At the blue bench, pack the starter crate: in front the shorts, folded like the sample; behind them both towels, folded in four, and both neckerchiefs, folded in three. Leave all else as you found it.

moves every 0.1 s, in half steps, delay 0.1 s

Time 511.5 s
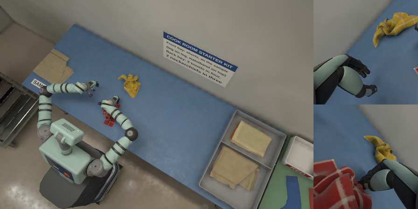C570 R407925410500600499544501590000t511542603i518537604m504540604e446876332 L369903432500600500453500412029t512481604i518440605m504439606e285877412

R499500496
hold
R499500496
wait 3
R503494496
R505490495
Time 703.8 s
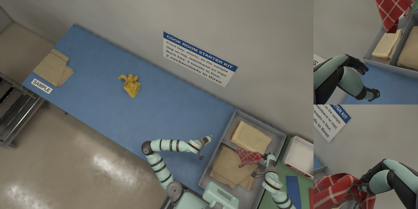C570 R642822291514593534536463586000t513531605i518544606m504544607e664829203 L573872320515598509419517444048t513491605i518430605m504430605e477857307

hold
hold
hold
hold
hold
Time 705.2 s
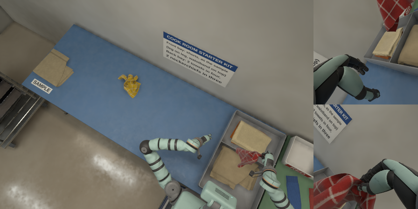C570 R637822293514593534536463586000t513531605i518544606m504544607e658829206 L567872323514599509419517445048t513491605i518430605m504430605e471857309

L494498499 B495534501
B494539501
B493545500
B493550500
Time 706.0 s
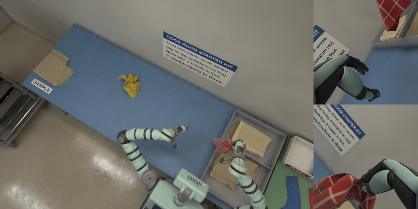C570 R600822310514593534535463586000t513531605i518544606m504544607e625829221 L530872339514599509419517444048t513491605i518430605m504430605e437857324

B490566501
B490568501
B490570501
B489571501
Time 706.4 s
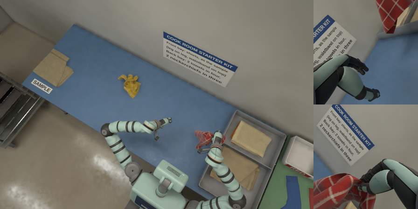C570 R572822322514593534535463586000t513531605i518544606m504544607e598829233 L502872352514599509419517444048t513491605i518430605m504430605e410857335

B489571501
B490571500
B490569500
B490568501
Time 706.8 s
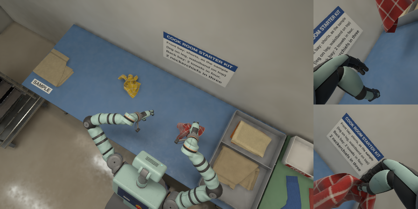C570 R542822335515593534535463586000t513531605i518544606m504544607e569829246 L473872364515598509419517444048t513491605i518430605m504430605e381857348

B490566501
B491564501
B491560501
B491557501
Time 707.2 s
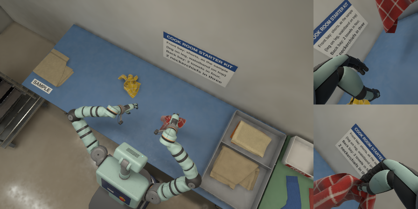C570 R512822349514593534535463586000t513531605i518544606m504544607e535829261 L442872378515598509419517444048t513491605i518430605m504430605e347857363

B492553501
B493548500
B494543500
B495538500
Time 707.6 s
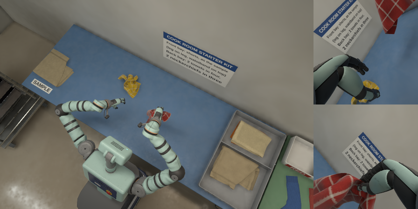C570 R494822357514593534535463586000t513531605i518544606m504544607e519829268 L424872386515598509419517444048t513491605i518430605m504430605e331857370

B495532501
B496526501
B497521500
B498515500
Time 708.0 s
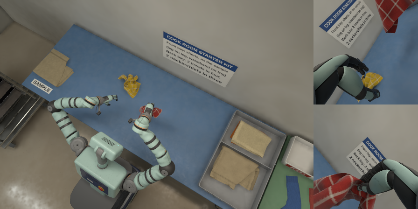C570 R481822362514593534534463586000t513531605i518544606m504544607e506829274 L411872391515598510419517443048t513491605i518430605m504430605e317857375

B499508500
hold
hold
hold
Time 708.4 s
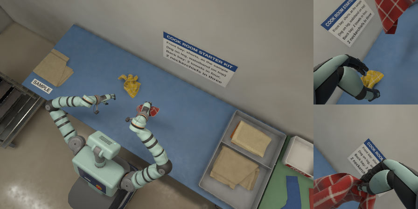C570 R479822364514593534534463586000t513531605i518544606m504544607e502829276 L409872392514598509419517443048t513491605i518430605m504430605e313857377

hold
hold
hold
hold
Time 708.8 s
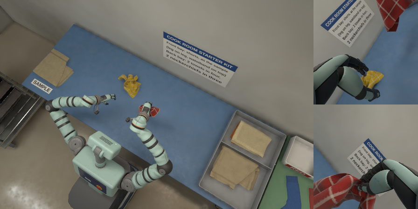C570 R479822363514593534534463586000t513531605i518544606m504544607e502829276 L409872392514598510419517443048t513491605i518430605m504430605e313857377

hold
hold
hold
hold
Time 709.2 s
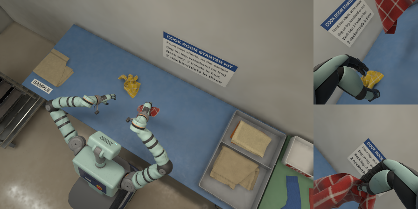C570 R479822363514593534534463586000t513531605i518544606m504544607e502829276 L409872392514599510419517443048t513491605i518430605m504430605e313857377

hold
hold
hold
hold
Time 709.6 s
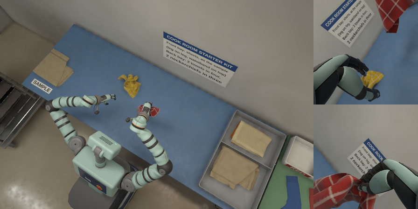C570 R479822363514593534534463586000t513531605i518544606m504544607e502829276 L409872392514598510419517443048t513491605i518430605m504430605e313857377

hold
hold
hold
hold
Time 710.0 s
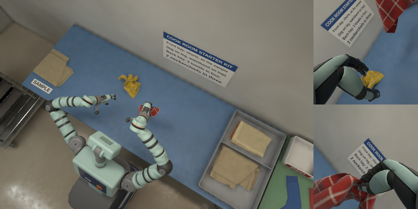C570 R479822363514593534534463586000t513531605i518544606m504544607e502829276 L409872392514598510419517443048t513491605i518430605m504430605e313857377

hold
hold
hold
hold
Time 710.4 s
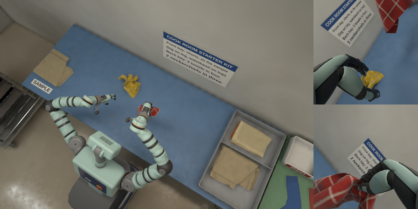C570 R479822363514593534534463586000t513531605i518544606m504544607e502829276 L409872392514598510419517443048t513491605i518430605m504430605e313857377

hold
hold
hold
hold
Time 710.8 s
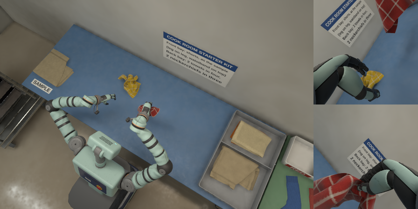C570 R479822363514593534534463586000t513531605i518544606m504544607e502829276 L409872392514598510419517443048t513491605i518430605m504430605e313857377

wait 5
R499492496 L499492496
R497482493e500490502 L499482494e504490501
R497468491e498478500 L499468494502500498500e502478498
R496458489502500498500e495464495 L497458493e501464494
R497452491e493460495 L497452493e503460494
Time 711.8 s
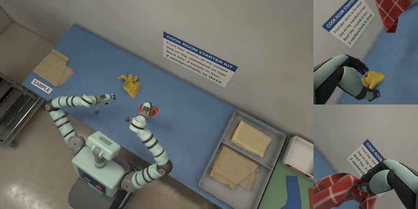C570 R479818363514593535534463586000t513531605i518544606m504544607e501826276 L409868392515598510420518443048t513491605i518430605m504430605e313854377

R499446494e490458500 L499444496e507456497
R500450498e490458500 L500450498e505456495
R500458500e492460497 L502458498e503458494
R500460498e495460495 L500460498e501460494
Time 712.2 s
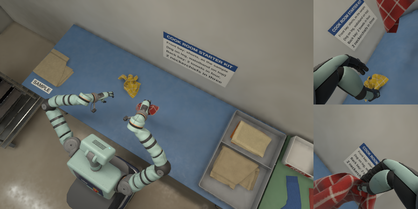C570 R478807362515592535534462586000t513531605i518544606m504544607e499816274 L408857391515598510420518444048t513491605i518430605m504430605e313844375

R501456496e492458497 L500454498e503456494
R501454496e492458497 L500452498e503454492
R500456498e492460497 L500456498e503458492
R500460500e492462497 L500460498e501460494
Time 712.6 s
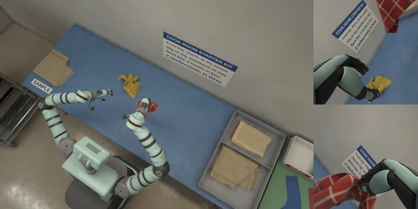C570 R478796362515592535534462586000t513531605i518544606m504544607e496803272 L408846391515598510419518444048t513491605i518430605m504430605e313832372

R500460500e492464499 L500462498e503462494
R502458498e492464499 L500458498e503462494
R502462498e494466499 L500462498e503464494
R500462498e494466499 L500462498e503464494
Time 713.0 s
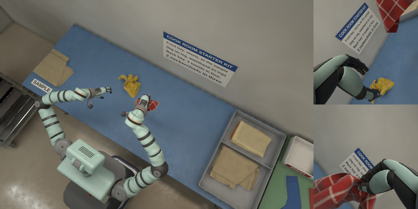C570 R478789362515592535534462586000t513531605i518544606m504544607e495797271 L408839391515598510420518443048t513491605i518430605m504430605e313825371

R500462498e494466499 L500462500e505464495
R500462498e494466501 L500460498e505464497
R500460500e493466503 L500458498e507462497
R502460500e491464503 L500458500e505460497
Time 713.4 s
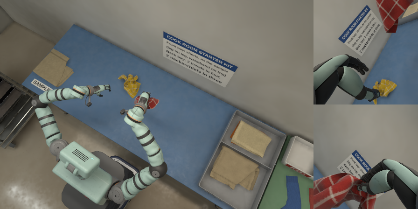C570 R478781362515592535534462586000t513531605i518544606m504544607e493789271 L408831392515598510419518444048t513491605i518430605m504430605e313817370

R504462499e493466503 L502460500500500500500e507464497
R502468498500500502500e495472503 L502468498e506468499
R502478500e499476504 L500478498e502472498
R502488500e501488506 L500488498
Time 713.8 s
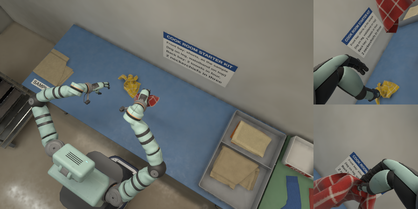C570 R479773363514593535534462586000t513531605i518544606m504544607e492781271 L409823392515598510419518443048t513491605i518430605m504430605e313808368

Re501500506 L500496498500500502500
L500498498
R500494498500500500500 L500494498500500500500
hold
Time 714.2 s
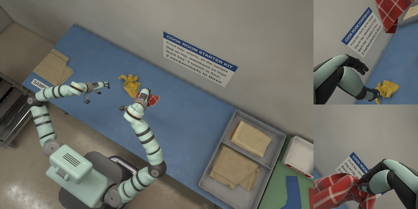C570 R479772364514593535534463586000t513531605i518544606m504544607e492780271 L409822392514599509419517443048t513491605i518430605m504430605e314806368

L499494496
hold
hold
hold
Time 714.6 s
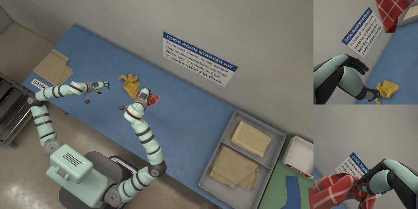C570 R479772363514593535534463586000t513531605i518544606m504544607e492780271 L409822392514599509419517443048t513491605i518430605m504430605e313806368

hold
hold
hold
hold
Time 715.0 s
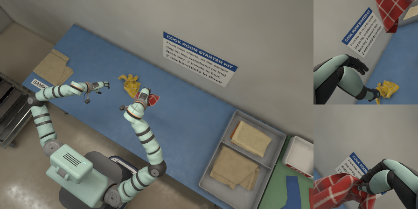C570 R479772364514593535534463586000t513531605i518544606m504544607e492780271 L409822392514599509419517443048t513491605i518430605m504430605e314806368

hold
hold
hold
hold
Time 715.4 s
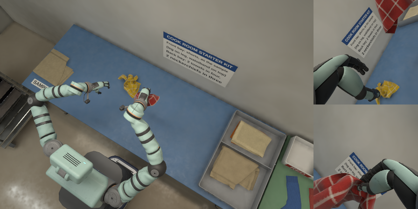C570 R479772363514593535534463586000t513531605i518544606m504544607e492780271 L409822392514599510419517443048t513491605i518430605m504430605e313806368

R497496495500502500500 L498498498499498494500t500501500i500499500m500499500
R493496495500506500500 L499500496498496486500
R486496496500510500500 L497502495497492479500
R483496495500512500500 L497504495498490473500i500499500
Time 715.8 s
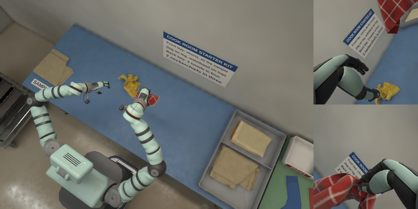C570 R479772363515593534536463585000t513531605i518544606m504544607e492779271 L409823392519598509421521442049t513492605i518430605m504429605e312807368

R483496495500512500500 L497506495496488471500
R485498496500514500500 L499506496496488471500
R487498494500514500500 L501506494496490471500
R487496494500512498500 L501508492496490471500
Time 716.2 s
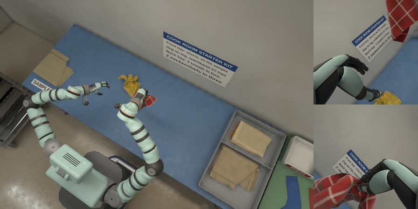C570 R475772363518593532544463582000t513531605i518544606m504544607e489777272 L409824392538592509432535435050t513492605i518429605m504429605e305811365

R488496496500512498500 L501508492496488471500
R488496496502514500500 L504508490496488471500
R488496496502514500500 L504506490496490471500
R487496494500512500500 L504508490496490471500
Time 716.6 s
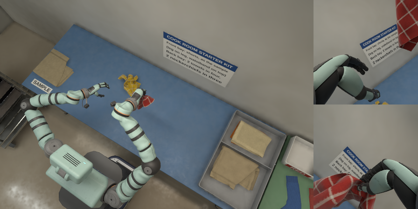C570 R472772363522593531552462576000t513531605i518544606m504544607e485774274 L410826391557582511448546429050t513492605i518429605m504429605e300814363

R489498494500512500500 L504508488496490471500
R488496496500512500500 L506508489496490471500
R490496496500512500500 L508508489496490471500
R490498496500514500500 L508508487496488471500
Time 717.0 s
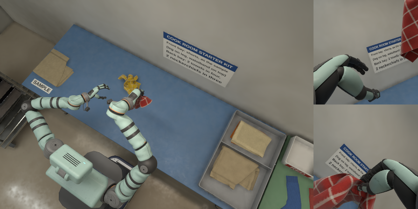C570 R469772363525593528560462571000t513531605i518544606m504544607e480771275 L412828389574566514467555423050t513492605i518429605m504429605e298823363

R490498496500514500500 L508508487496488471500
R491496495500512500500 L508508487498490471500
R491496495500512500500 L508508487498490471500
R492496497500512500500 L510508487496488471500
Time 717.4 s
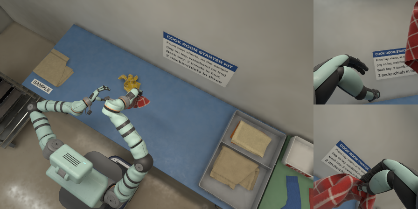C570 R467772362527593526566462565000t513531605i518544606m504544607e477769276 L413830387584551519483558420050t513492605i518429605m504429605e299834364

R492498497500512500500 L510510485496488471500
R492498497502510500500 L510510485496488471500
R494496497502510500500 L513510484496490471500
R492498497500508500500 L517512482496490471500
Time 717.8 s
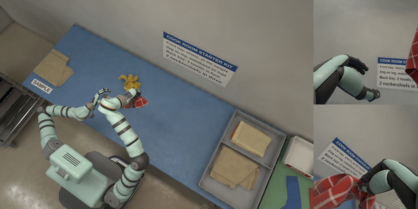C570 R466772363529593524572462559000t512531605i518544606m504544607e472767278 L415832385591531526503557418050t513492605i518429605m504429605e306853364

R493496495500506500500 L517512480496488471500
R495496495500506500500 L520512479498488471500e561598461
R494498497500506500500 L522510477498490471500e567600448
R494498497500506500500 L524510475496490471500e570594438
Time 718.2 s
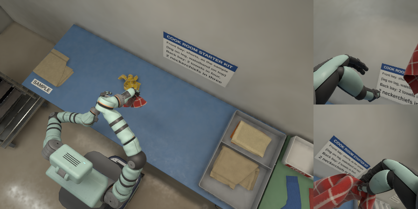C570 R464772363530593522575462555000t512531605i518544606m504544607e469766279 L419835382594512533523552418050t513492605i518429605m504429605e317873358

R497496495500506500500 L524508473496488471500e573582435
R497496495500506500500 L526504474498490473500e571566434
L532500477499494484500e561538457
L539498482e551512484
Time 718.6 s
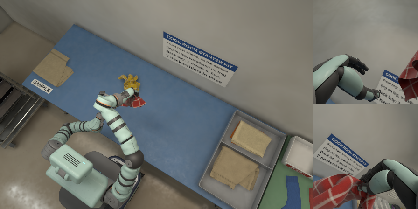C570 R463772363532593520577463551000t512531605i518544606m504544607e466766280 L425837377591491541541542419050t513492605i518429605m504429605e336893342

L548496489500500498500e551500500
R500498498 L556496493e554496504
L549498496e546494503
L537498496e532494503
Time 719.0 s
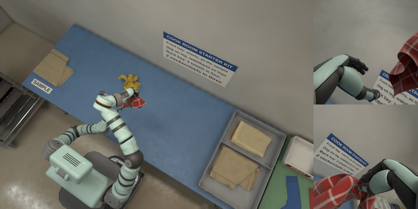C570 R463772363532593520577463551000t512531605i518544606m504544607e466766280 L435836375590490542542542419050t513492605i518429605m504429605e345893342

L517496497
L503496496
L498496498
hold
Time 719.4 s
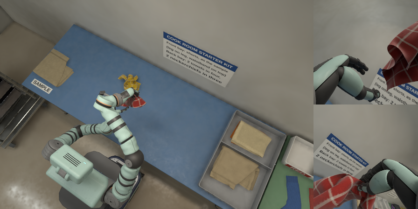C570 R463772363531593520577463551000t512531605i518544606m504544607e466766280 L440836375590490541542542419050t513492605i518429605m504429605e349892342

hold
hold
hold
hold
